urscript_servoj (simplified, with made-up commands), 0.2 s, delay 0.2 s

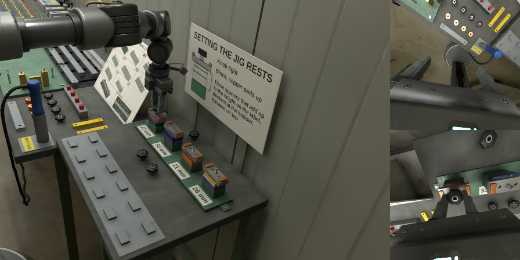R joints 92 22 -110 52 -75 14 140, 656 -309 102, 0 0 -100, -31 -95 0, 34. L joints 126 28 -88 136 -78 36 -157, 352 160 349, 0 0 -100, 0 -100 0, 110. Torso joints 788. Base. Camera -126 -1008 683, 70 48 -53, 61 -79 10
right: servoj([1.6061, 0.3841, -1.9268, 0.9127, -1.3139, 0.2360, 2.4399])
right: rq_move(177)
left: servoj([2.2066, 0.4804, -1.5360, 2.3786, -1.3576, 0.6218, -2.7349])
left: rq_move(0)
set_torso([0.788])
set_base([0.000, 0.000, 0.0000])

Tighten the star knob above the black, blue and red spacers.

right: servoj([1.6710, 0.3673, -2.1253, 0.9817, -1.1784, 0.3617, 1.7569])
right: rq_move(146)
left: servoj([2.2054, 0.4803, -1.5361, 2.3800, -1.3570, 0.6204, -2.7335])
set_base([0.000, 0.000, 0.0001])
